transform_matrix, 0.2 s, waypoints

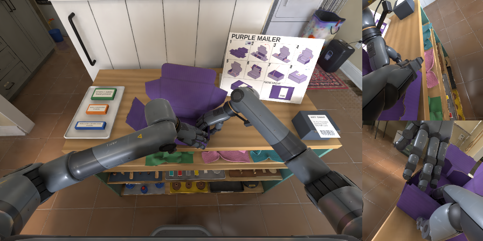R 512 -123 859, -9 5 -99, 1 100 5, 3, tips 22 52 117, 26 72 114, 6 72 110, -15 69 108. L 411 -1 914, -8 21 -98, -43 88 22, 31, tips 58 -103 74, 33 -143 96, 6 -159 93, -22 -145 97. Base. Head 0 53. Camera 116 1 1465, 61 0 -79, 0 -100 0
right matrix: -0.996 0.011 -0.093 0.512 0.006 0.999 0.053 -0.123 0.094 0.052 -0.994 0.859; gripper: 0.003; thumb: 0.022 0.052 0.117; index: 0.026 0.072 0.114; middle: 0.006 0.072 0.110; ring: -0.015 0.069 0.108
left matrix: -0.900 -0.429 -0.078 0.411 -0.435 0.876 0.206 -0.001 -0.020 0.220 -0.975 0.914; gripper: 0.031; thumb: 0.058 -0.103 0.074; index: 0.033 -0.143 0.096; middle: 0.006 -0.159 0.093; ring: -0.022 -0.145 0.097
base: 0.000 0.000 0.000
head: 0.000 0.919

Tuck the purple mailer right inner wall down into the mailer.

right matrix: -0.994 0.009 -0.106 0.509 0.005 0.999 0.034 -0.121 0.106 0.034 -0.994 0.843; gripper: 0.000; thumb: 0.027 0.078 0.099; index: 0.025 0.064 0.112; middle: 0.006 0.061 0.106; ring: -0.014 0.063 0.107
left matrix: -0.894 -0.426 -0.139 0.416 -0.448 0.850 0.278 0.001 0.000 0.311 -0.951 0.904; gripper: 0.016; thumb: 0.059 -0.103 0.074; index: 0.034 -0.142 0.096; middle: 0.006 -0.143 0.111; ring: -0.023 -0.149 0.090
